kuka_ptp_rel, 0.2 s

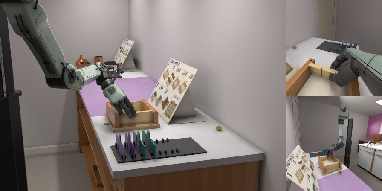R joints -101 31 59 -44 -107 152, 155 570 74, 37 34 -86, 67 -74 0, 8, tips 20 42 148, 30 69 150, 8 69 150, -13 51 67. Torso joints 797. Base. Camera 984 -833 559, -46 85 -24, 88 48 -1

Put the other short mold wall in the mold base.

PTP_REL {A1 -0.02, A2 0.04, A3 0.24, A4 -0.06, A5 -0.22, A6 -0.19}
GRIP(6.8)
SET_thumb({thumb_x -1.3, thumb_y -21.6, thumb_z 7.6})
SET_index({index_x 1.8, index_y 10.9, index_z 4.0})
SET_middle({middle_x 0.7, middle_y 9.6, middle_z 5.0})
